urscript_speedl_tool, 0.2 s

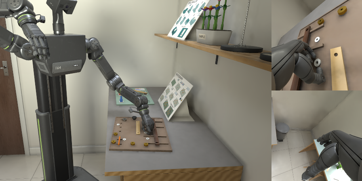R -358 127 816, 0 100 0, 75 0 -67, 81, tips 13 -10 103, 18 89 104, 3 90 105, -11 90 102, -24 88 86. L 83 651 1185, 0 100 0, -50 0 87, 17, tips 13 -19 90, 14 -60 91, 5 -36 63, -8 -34 55, -18 -33 50. Base. Camera 657, 1 30 95, 100 -3 0

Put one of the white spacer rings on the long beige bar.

speedl(in_tool([0.000, 0.000, 0.000, 0.00, 0.00, 0.00]), a=5) # right
rq_move(0) # right
set_thumb([0.000, 0.000, 0.000]) # right
set_index([0.000, 0.000, 0.000]) # right
set_middle([0.000, 0.000, 0.000]) # right
set_ring([0.000, 0.000, 0.000]) # right
set_little([0.000, 0.000, 0.000]) # right
speedl(in_tool([0.000, 0.000, 0.000, 0.00, 0.00, 0.00]), a=5) # left
rq_move(204) # left
set_thumb([0.002, -0.006, 0.002]) # left
set_index([0.003, 0.005, 0.001]) # left
set_middle([0.000, 0.000, 0.000]) # left
set_ring([0.000, 0.000, 0.000]) # left
set_little([0.000, 0.000, 0.000]) # left
set_base([0.000, 0.000, 0.00])
